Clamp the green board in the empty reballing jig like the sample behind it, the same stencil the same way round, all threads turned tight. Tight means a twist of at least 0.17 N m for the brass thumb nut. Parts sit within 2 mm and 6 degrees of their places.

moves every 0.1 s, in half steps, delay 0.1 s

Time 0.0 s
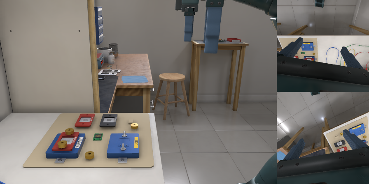C519 R541524454500600500477500403110e581482516 L534518369500600500477500403110e571453305

hold
B502502501
B508507503
B515515507
B523522510
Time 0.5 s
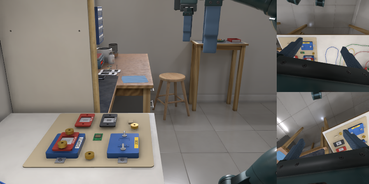C519 R538524452500600500478500402110e579482515 L532518367500600500477500403110e570453304

B528527512
B532531514
B534533515
B535533515
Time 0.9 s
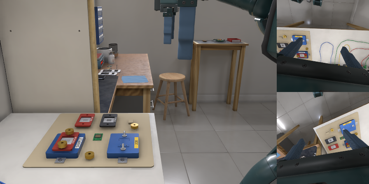C519 R521524439500600500482500402110e561482505 L518518354500600500481500402110e560453293

B533532514
B529529513
B524524511
B519517508
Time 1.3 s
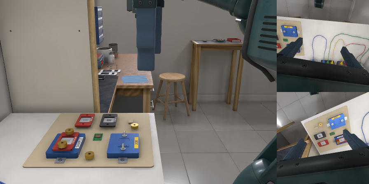C519 R503524424500600500486500401110e539482491 L504518339500600500485500401110e548453279

B512510505
hold
hold
hold
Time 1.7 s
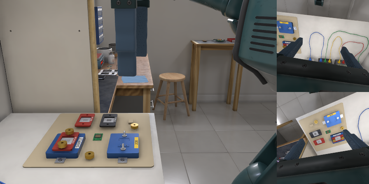C519 R497524420500600500487500401110e531482486 L499518335500600500487500401110e543453274

hold
hold
hold
hold
R497506500500514500460
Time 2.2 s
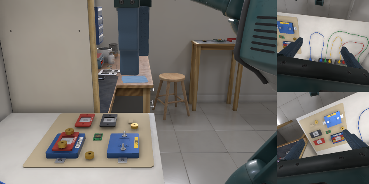C519 R498524420500600500487500401110e531482486 L500518335500600500486500401110e543453274

R493512498500532500460
R489520499500554500460
R484528500500572500460
R482532500500584500460
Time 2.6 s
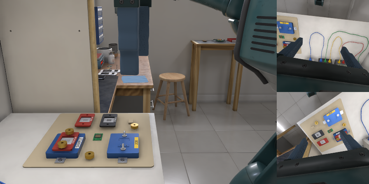C519 R496527420500600500465500406089e531482486 L500518335500600500486500401110e543453274

R480534499500590500460e496500495
R480534499500592500464e496500495
R480534499498592501500e495502494
R480536499500592500500e495502494
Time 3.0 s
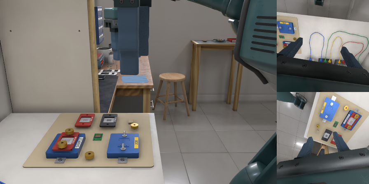C519 R492534420500600500414500448053e530483485 L500518335500600500486500401110e543452274

R480534499500592500500
R480534499500592500500
R480534499500592500500
R479534500500594500500
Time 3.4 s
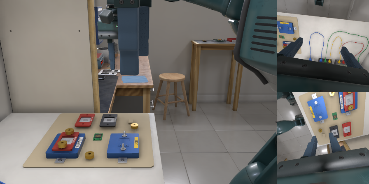C519 R488542420500600500401500515035e528484483 L500518335500600500486500401110e543453274

R480534499501594502500
R480534499501592502500e492498488
R480534499498592501500
R480534499498592501500
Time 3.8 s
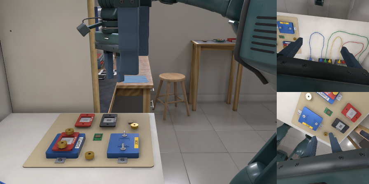C519 R483549419500600501435500576035e526485480 L500518335500600500486500401110e543453274

R482534500500592500500
R480534499500592500500
R480534499500592500500
R480534499500592500500
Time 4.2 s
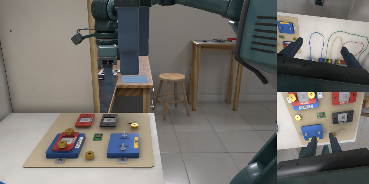C519 R479557419500600500499500600035e524487478 L500518335500600500486500401110e543453274

R480534499500592500500e489502481
R480534499500592500500e490504482
R480532499500592500500
R480534501500594500500
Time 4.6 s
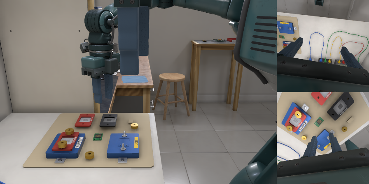C519 R475564419500600500563500577035e521489474 L500518335500600500486500401110e543453274

R482536500501592502500
R483548499501584502500
R485558497500570500500
R492556499500542500500
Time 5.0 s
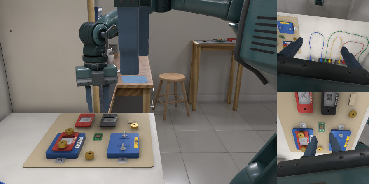C519 R470573419500600500598500520035e518493470 L500518335500600500486500401110e543453274

R497542500
R500522500
hold
hold
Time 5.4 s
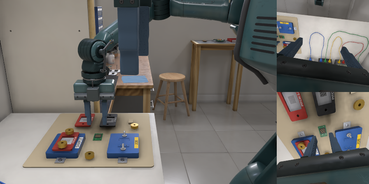C519 R469582419500600500600500502035e517498468 L500518335500600500486500401110e543453274

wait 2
R498510501498500501504
R500522503497500500500
R501534502
R502538499
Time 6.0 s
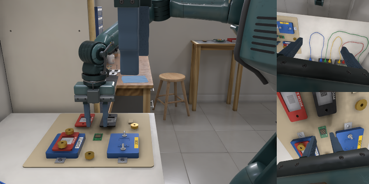C519 R469585419500600499600500502039e517499469 L500518335500600500486500401110e543453274

R502534499
R500528500
R500518500
R502512499
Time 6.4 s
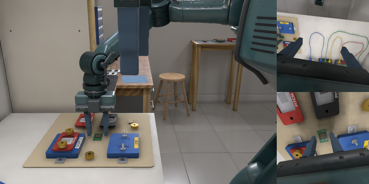C519 R469592419500600499600500502039e516504467 L500518335500600500486500401110e543453274

hold
hold
R500502500498500501496
hold
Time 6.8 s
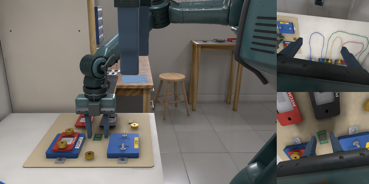C519 R469593419500600499600500502039e516505467 L500518335500600500486500401110e543453274

hold
R497502500500500500496
hold
R497502500501500502496
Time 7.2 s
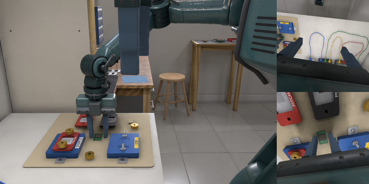C519 R470593419500600499600500502031e516505467 L500518335500600500486500401110e543453274

hold
R497502500500500500496
hold
R500502500498500501496
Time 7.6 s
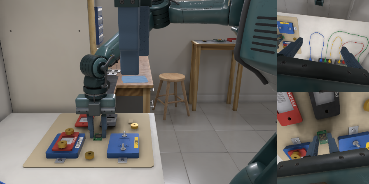C519 R469593419500600499600500502026e516505467 L500518335500600500486500401110e543453274

hold
hold
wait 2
R501490502
R503474500
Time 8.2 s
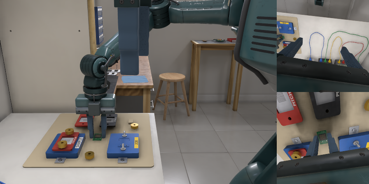C519 R469593419500600499600500502025e516504467 L500518335500600500486500401110e543453274

R505452496
R513440491e504454505
R537450473e504454502
R561472455502502499500e502470496
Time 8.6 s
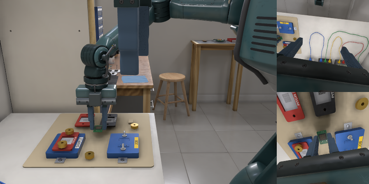C519 R471584418499600499600501502025e517498469 L500518335500600500486500401110e543453274

R573492447
R570504450499502498500
R555520463
R536530477
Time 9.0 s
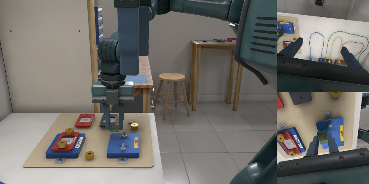C519 R485581407500600499600500501025e517493467 L500518335500600500487500401110e543453274

R518530487
R505522496
R500512500
R500504500500500500496
